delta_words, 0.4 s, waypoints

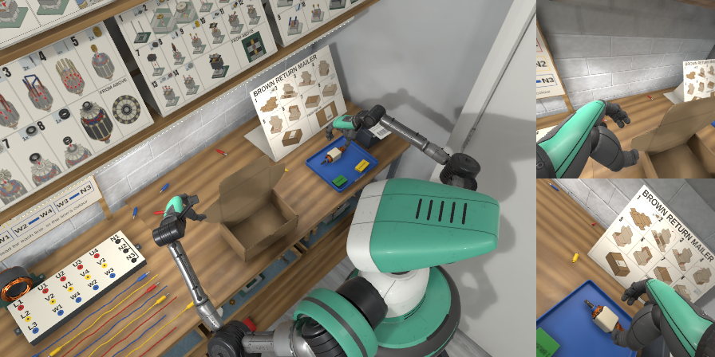R 283 1307 1195, -2 100 1, -76 -2 64, 52, tips 15 13 124, 24 80 125, 7 80 125, -10 40 67, -21 39 59. L -198 1175 791, 50 76 40, 62 0 -78, 46, tips 15 -16 124, 24 -77 126, 7 -77 125, -10 -40 67, -21 -40 59. Base. Camera 1410, 1 79 61, 100 -1 0

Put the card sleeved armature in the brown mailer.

R left 3 down 69 near 5 cw 9 close 1t500500500i500500500m500500500r500500500l500500500 L right 0 open 1t500501500i500500500m501500500r500500500l500500500 B500500500
